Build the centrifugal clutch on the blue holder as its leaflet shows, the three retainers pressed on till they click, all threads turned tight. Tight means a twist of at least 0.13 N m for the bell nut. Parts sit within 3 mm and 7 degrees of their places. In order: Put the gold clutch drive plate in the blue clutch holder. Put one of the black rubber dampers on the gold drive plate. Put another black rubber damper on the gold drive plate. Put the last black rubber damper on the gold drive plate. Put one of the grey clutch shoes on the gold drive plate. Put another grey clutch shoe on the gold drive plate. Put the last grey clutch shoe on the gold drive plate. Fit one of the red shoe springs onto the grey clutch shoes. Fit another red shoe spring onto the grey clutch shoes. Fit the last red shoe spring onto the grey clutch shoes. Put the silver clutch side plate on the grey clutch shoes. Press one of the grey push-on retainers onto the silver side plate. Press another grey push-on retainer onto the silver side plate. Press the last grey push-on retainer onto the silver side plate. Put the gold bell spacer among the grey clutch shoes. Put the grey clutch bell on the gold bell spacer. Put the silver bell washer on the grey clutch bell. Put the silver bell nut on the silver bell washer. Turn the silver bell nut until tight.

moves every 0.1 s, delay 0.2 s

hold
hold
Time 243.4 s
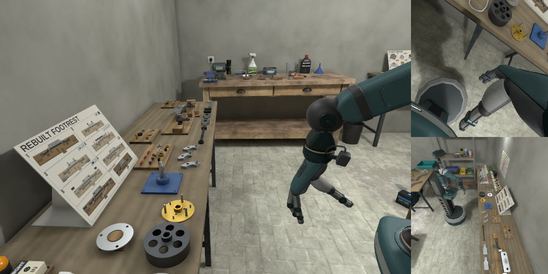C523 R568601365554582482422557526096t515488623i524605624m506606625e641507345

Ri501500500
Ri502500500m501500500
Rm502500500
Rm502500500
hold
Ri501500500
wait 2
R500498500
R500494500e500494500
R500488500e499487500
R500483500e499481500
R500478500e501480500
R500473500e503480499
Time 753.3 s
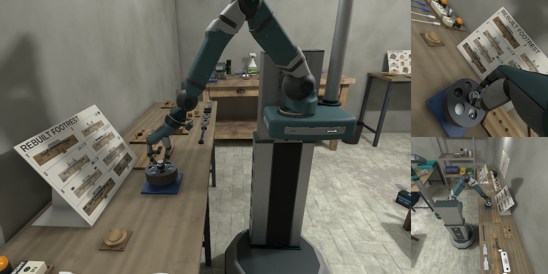C523 R456602440500600500402500480009t515531625i515566625m507544574e534478460

Rt501511496m500500497
R499500500t501512497i501491498m500500497
Rm500500497
Rm500500497
Rm500500497
hold
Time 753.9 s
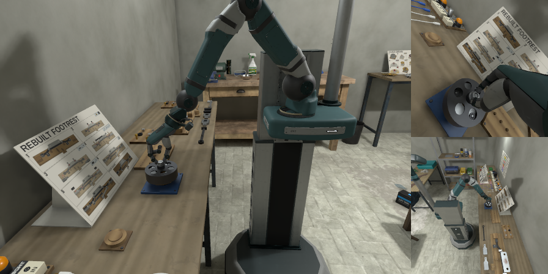C523 R456602440500600500402500480005t515533624i516562624m507544569e534478460

Rm500500497
hold
hold
Rm500501498
hold
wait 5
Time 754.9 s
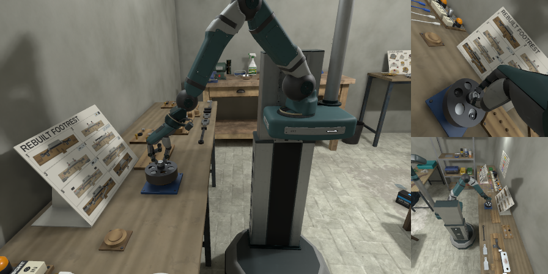C523 R456602440500600500402500480006t515533624i516562625m507545563e534478460

hold
Rt501510497i502490497m500500501
Rt500498500i500502500m500500502
Rt499495500i500505500m500500503
Rt495497500i504504500
Rt490500500i509501500m500500502
Rt487505500i512496500m500500502
Rt489507500i510494500
Rt497509499i504492499m500500502
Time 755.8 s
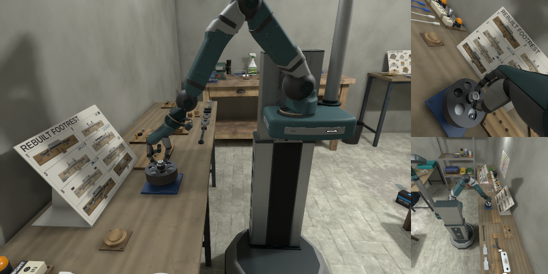C523 R456602440500600500402500480010t506530624i524565625m507545566e534478460

Rt506511499i497489498
Rt511513498i493486496
Rt513508499i494490497
Rt512508499i495492497m500500501
Rt513509498
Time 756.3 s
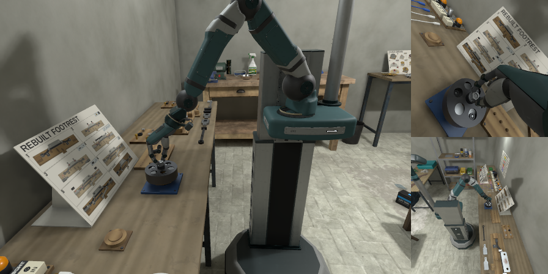C523 R456602440500600500402500480000t503538624i525556625m507545568e534478460

Ri496491496
Rt513511496i496490495
Ri496490495
Rt513513495i496489495
Ri496488495
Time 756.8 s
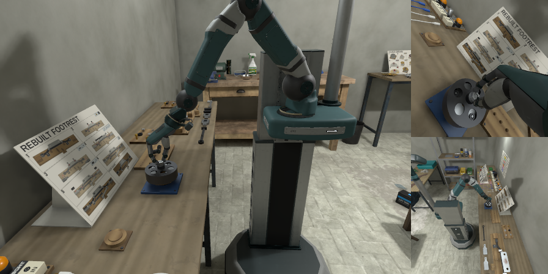C523 R456602440500600500402500480002t506535624i522559625m507545569e534478460

Ri498488496
Rt507499500i497502500
Rt507497500i499505500
Rt507496500i499506500
Rt501498500i501504500
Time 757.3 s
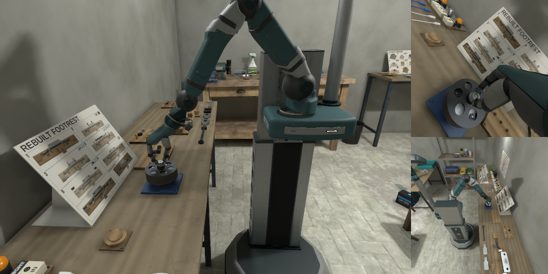C523 R456602440500600500402500480008t512530624i516563625m507545569e534478460

Rt493500500i506501500
Rt487504500i511496500
Rt487507500i513493500
Rt493508500i508492500
Rt502510499i500491498
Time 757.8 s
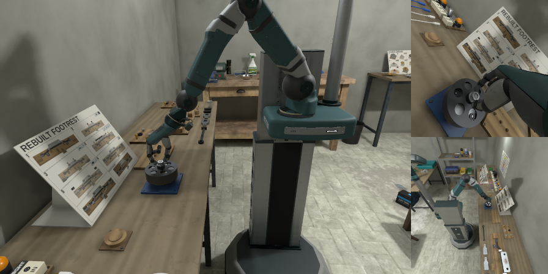C523 R456602440500600500402500480008t504531625i526563625m507545569e534478460

Rt509513498i494487496
Rt511514498i493487496
Rt512509499i494490497
Rt512509498i495491496
Rt512510497i495490495
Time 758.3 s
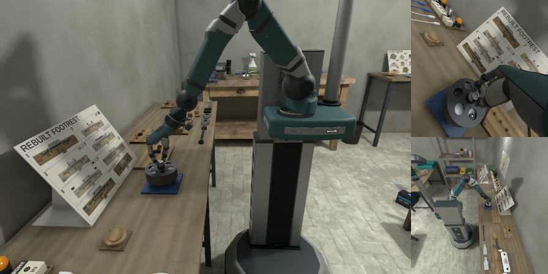C523 R456602440500600500402500480000t503536625i526557625m507545569e534478460

Rt512511496
Rt512512496i495490495
Rt512513496
Rt512514496i496489496
hold
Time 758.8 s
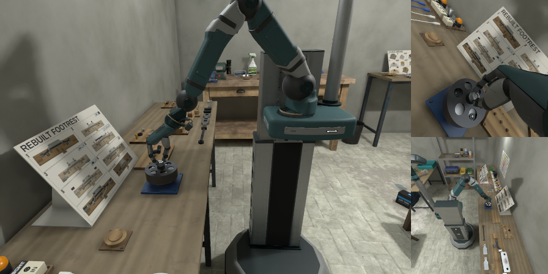C523 R456602440500600500402500480003t507534624i520559624m507545569e534478460

Rt513515495
Rt509497500i498504500
Rt509495500i498506500
Rt505495500
Rt497498500i504503500
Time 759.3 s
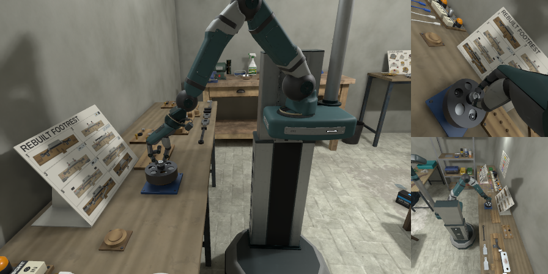C523 R456602440500600500402500480009t513530624i516563625m507545569e534478460

Rt489502500i510499500
Rt486506500i513495500
Rt490508500i510493500
Rt498510500i502491499
Rt507512499i496488497
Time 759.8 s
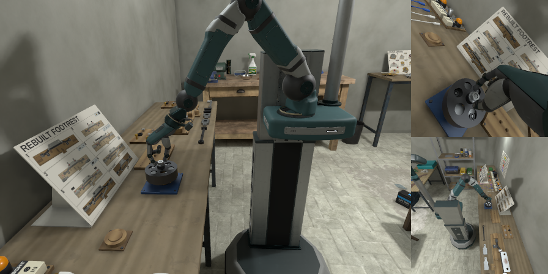C523 R456602440500600500402500480006t502532625i528562625m507545569e534478460

Rt511514498i493486496
Rt513509499i495490497
Rt513509498i495490496
Ri495490495
Rt511511496i494490495
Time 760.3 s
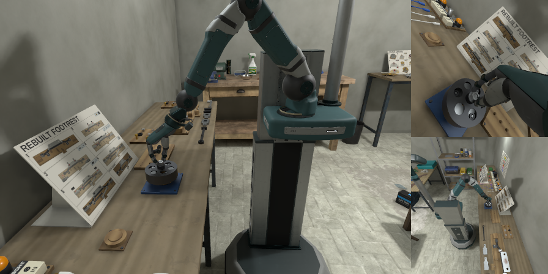C523 R456602440500600500402500480001t504536625i526557625m507545569e534478460

Rt511512496
Rt512513495i496489495
Ri496489495
Rt512514495
Ri498488496
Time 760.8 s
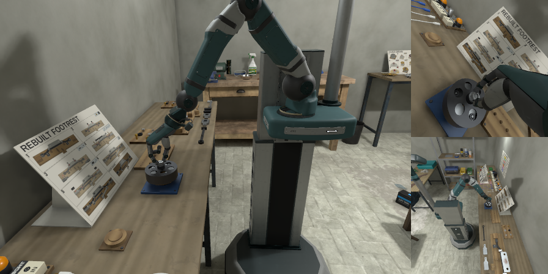C523 R456602440500600500402500480003t508534624i519559624m507545569e534478460

Rt508499500i498503500
Rt508496500i499506500
Rt506496500i499506500
Rt499498500i502503500
Rt492501500i508500500
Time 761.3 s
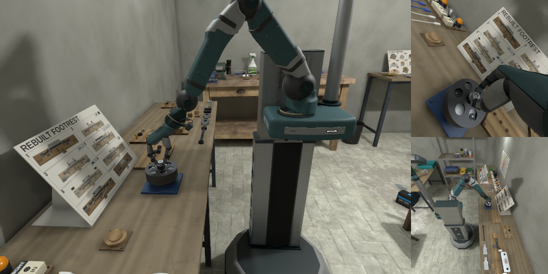C523 R456602440500600500402500480011t515529624i515565624m507545569e534478460

Rt487505500i512496500
Rt488507500i512494500
Rt494508500i505492500
Rt503511499i498490498
Rt510513498i494487496
